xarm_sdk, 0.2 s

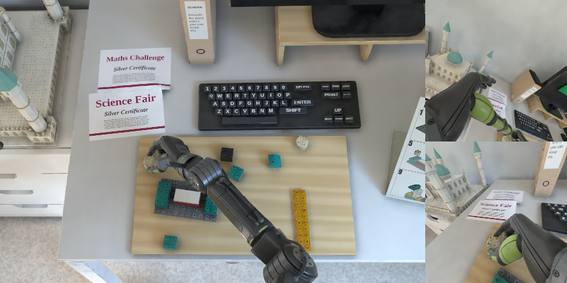R 555 53 46, -6 68 -73, 100 9 -1, 16, tips 15 23 124, 15 65 125, 7 43 66, -9 40 58, -21 40 53. L 498 328 391, 40 -83 -38, -89 -45 6, 96, tips 15 12 123, 21 -106 124, 4 -106 125, -13 -107 122, -28 -104 102. Base. Camera 5 -183 1395, 41 5 -91, 2 -100 -5
right.set_servo_cartesian([555.1, 53.3, 46.5, -179.5, -43.1, 94.6])
right.set_gripper_position(139)
right.move_thumb(15.0, 23.5, 124.2)
right.move_index(15.2, 64.8, 125.1)
right.move_middle(6.9, 43.4, 66.2)
right.move_ring(-9.4, 40.2, 58.4)
right.move_little(-21.2, 40.1, 53.1)
left.set_servo_cartesian([497.9, 327.9, 390.7, 171.5, -67.1, -55.2])
left.set_gripper_position(850)
left.move_thumb(15.0, 12.0, 123.1)
left.move_index(21.1, -105.6, 124.2)
left.move_middle(4.0, -106.2, 125.3)
left.move_ring(-12.6, -106.9, 121.5)
left.move_little(-28.1, -104.4, 102.2)
base.move(0.0, 0.0, 0.0)

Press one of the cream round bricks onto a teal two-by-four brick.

right.set_servo_cartesian([530.2, 43.3, 68.3, -179.4, -43.0, 91.1])
right.set_gripper_position(6)
right.move_thumb(16.0, 38.0, 120.2)
right.move_index(17.3, 50.7, 121.0)
right.move_middle(6.9, 43.5, 63.2)
right.move_ring(-9.5, 41.0, 56.9)
right.move_little(-21.2, 41.1, 51.1)
left.set_servo_cartesian([497.6, 327.6, 390.8, 171.7, -67.2, -55.4])
base.move(0.1, 0.0, 0.0)
